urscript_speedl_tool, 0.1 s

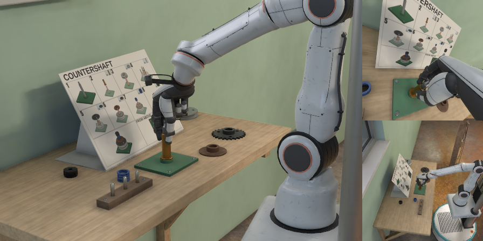R -54 559 1642, -2 100 1, -35 -2 94, 16, tips 21 49 176, 34 85 178, 8 86 178, -14 61 80, -31 59 72. Base. Camera 652, -1 30 95, 100 2 0

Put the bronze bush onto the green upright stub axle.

speedl(in_tool([0.003, 0.003, -0.009, 0.00, 0.00, 0.00]), a=5)
rq_move(223)
set_thumb([-0.001, -0.033, 0.006])
set_index([0.004, 0.022, 0.005])
set_middle([0.000, 0.020, 0.005])
set_ring([0.000, 0.000, 0.000])
set_little([0.000, 0.000, 0.000])
set_base([0.000, 0.000, 0.00])
